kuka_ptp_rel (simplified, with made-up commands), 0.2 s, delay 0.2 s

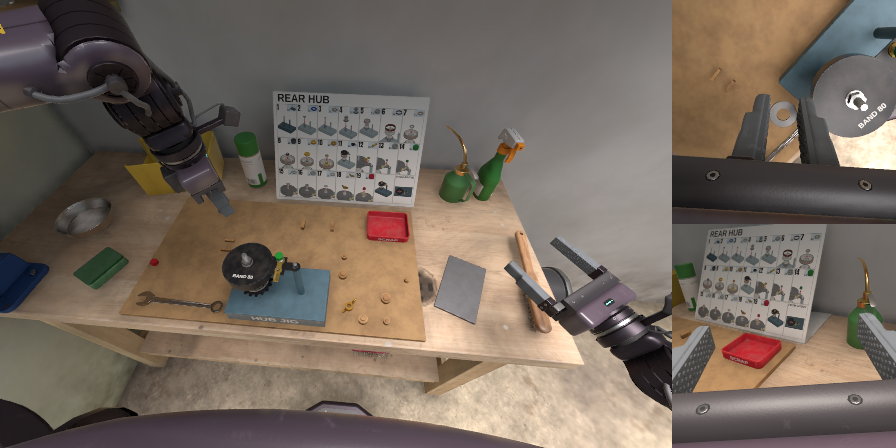R joints 38 107 -100 124 53 23 -109, 414 -334 214, 86 51 0, 51 -86 0, 110. L joints 134 56 -122 113 -76 23 -88, 461 242 254, 10 -12 -99, -80 -60 -1, 21. Torso joints 797. Base. Camera 130 5 623, 63 5 -78, 8 -100 0

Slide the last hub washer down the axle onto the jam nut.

R: PTP_REL {A1 0.02, A2 -0.04, A3 0.05, A4 -0.01, A5 -0.09, A6 -0.06, A7 -0.01}
L: PTP_REL {A1 -0.05, A2 1.25, A3 -0.06, A4 6.06, A5 1.43, A6 -1.81, A7 5.00}
L: GRIP(14.7)
